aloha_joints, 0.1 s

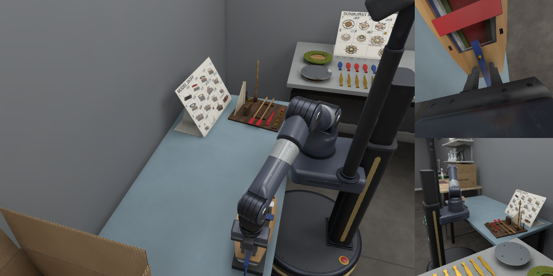R joints -70 62 45 0 73 -18, 277 583 879, 0 0 -100, -100 4 0, 25. Torso joints 478. Base. Camera 234 1110 1788, 23 -74 -64, -97 -26 -4
[-1.215, 1.082, 0.786, -0.002, 1.269, -0.319, 0.23, 0.478, 0.000, 0.000, 0.000]

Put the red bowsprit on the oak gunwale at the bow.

[-1.216, 1.068, 0.779, -0.002, 1.290, -0.319, 0.23, 0.478, 0.000, 0.000, 0.000]
